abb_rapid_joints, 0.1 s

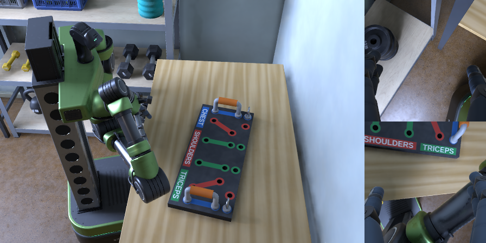R joints 71 90 141 -36 107 9, 221 -330 1052, 33 -24 -91, -30 -94 14, 126, tips 0 -75 146, 12 74 147, -12 74 147. L joints 75 -24 120 41 -115 25, 260 417 424, 48 19 -86, 19 -98 -11, 126, tips 0 75 145, 12 -74 147, -12 -74 147. Torso joints 240. Base. Camera 149 -1348 2122, 14 68 -72, 98 -22 -1
T_ROB_R: MoveAbsJ [71.2,89.6,141.0,-36.1,107.4,8.7], vmax, fine, tool0;
T_ROB_R: g_MoveTo 126.1;
T_ROB_R: Set_thumb [0.0,-74.9,145.6];
T_ROB_R: Set_index [11.5,73.6,146.8];
T_ROB_R: Set_middle [-11.5,73.6,146.8];
T_ROB_L: MoveAbsJ [75.0,-23.6,120.3,40.9,-114.9,25.0], vmax, fine, tool0;
T_ROB_L: g_MoveTo 126.1;
T_ROB_L: Set_thumb [0.0,75.2,145.4];
T_ROB_L: Set_index [11.5,-74.1,146.5];
T_ROB_L: Set_middle [-11.5,-74.1,146.5];
Set_torso [240.3];
Set_base [0.0,0.0,0.0];

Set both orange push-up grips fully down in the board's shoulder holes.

T_ROB_R: MoveAbsJ [71.5,89.5,141.1,-36.0,107.2,8.4], vmax, fine, tool0;
T_ROB_L: MoveAbsJ [75.2,-23.7,120.4,40.9,-115.0,24.8], vmax, fine, tool0;
Set_base [-4.4,-36.1,-2.0];
